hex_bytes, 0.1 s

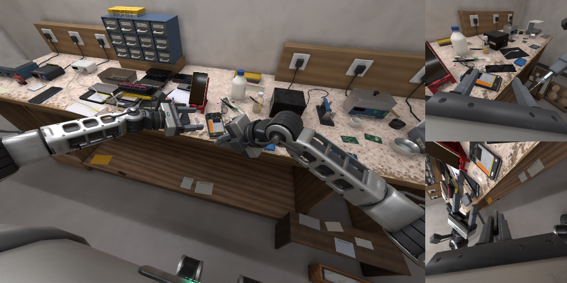R 34 380 338, -56 70 45, 55 72 -42, 12. L -60 383 453, 86 31 40, 36 18 -92, 74. Camera 508, 0 75 66, 100 0 0

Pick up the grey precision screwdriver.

86B8037D579887890BFFA7C473A81C9137F47644D3
